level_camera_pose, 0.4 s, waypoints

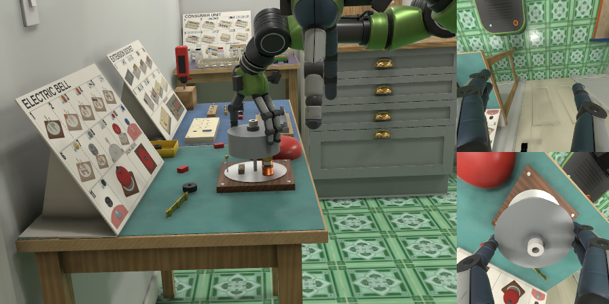R 36 324 1180, 0 100 0, 66 0 -75, 109, tips 0 -62 147, 12 64 147, -12 64 147. L 99 140 637, 0 100 0, -22 0 -98, 126, tips 0 75 145, 12 -74 147, -12 -74 147. Base. Camera 1255, -2 30 95, 100 6 0
R509581545500600500566500425109t500500500i500500500m500500500 L525535409500600500478500402126t500500500i500500500m500500500 B500500500

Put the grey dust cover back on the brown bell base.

R509583545500600500566500425094t500521502i500480502m500480503
